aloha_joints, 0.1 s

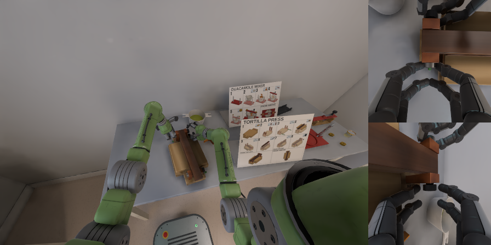R joints 12 -29 63 70 56 -74 -9, 601 -173 94, 71 38 -59, 62 6 78, 34, tips 18 -25 146, 18 25 146, -18 24 146, -18 -25 146. L joints -18 17 62 22 54 -114 63, 590 -44 92, 3 -31 -95, -100 -9 0, 17, tips 18 16 146, 18 -17 146, -18 -5 142, -18 5 142. Torso joints 734. Base. Camera 111 -18 730, 66 -15 -74, -22 -98 0
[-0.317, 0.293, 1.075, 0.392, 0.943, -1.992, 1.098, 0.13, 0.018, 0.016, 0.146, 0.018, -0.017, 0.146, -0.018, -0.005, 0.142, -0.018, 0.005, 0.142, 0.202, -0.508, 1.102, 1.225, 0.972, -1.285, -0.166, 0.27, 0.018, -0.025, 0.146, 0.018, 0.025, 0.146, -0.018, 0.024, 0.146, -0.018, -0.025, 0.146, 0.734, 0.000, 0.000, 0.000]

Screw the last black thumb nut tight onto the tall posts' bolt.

[-0.316, 0.291, 1.078, 0.393, 0.944, -1.992, 1.099, 0.01, 0.019, -0.004, 0.137, 0.017, 0.014, 0.131, -0.018, 0.010, 0.133, -0.018, -0.010, 0.134, 0.201, -0.509, 1.098, 1.226, 0.972, -1.276, -0.171, 0.27, 0.018, -0.025, 0.146, 0.018, 0.026, 0.147, -0.018, 0.025, 0.146, -0.018, -0.025, 0.146, 0.734, 0.000, 0.000, 0.000]
